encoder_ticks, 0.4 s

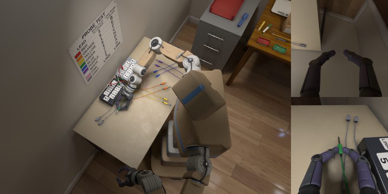R joints 73 49 -103 100 -11 -6 163, 485 -142 16, 47 65 -60, 81 -58 0, 5, tips 0 -9 146, 0 13 147. L joints 117 70 -109 139 -63 -27 55, 428 320 165, 67 -12 -73, 17 99 -1, 20, tips 0 18 146, 0 -18 147. Torso joints 451. Base. Camera 257 422 1389, 3 -43 -90, -100 -4 -2
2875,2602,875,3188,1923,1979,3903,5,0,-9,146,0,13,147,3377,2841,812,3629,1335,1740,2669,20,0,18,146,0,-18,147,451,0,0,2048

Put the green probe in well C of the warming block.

3047,2713,857,3380,1763,1909,3876,0,0,4,140,0,-10,137,3377,2842,812,3630,1335,1740,2669,20,0,19,146,0,-18,147,451,0,0,2048
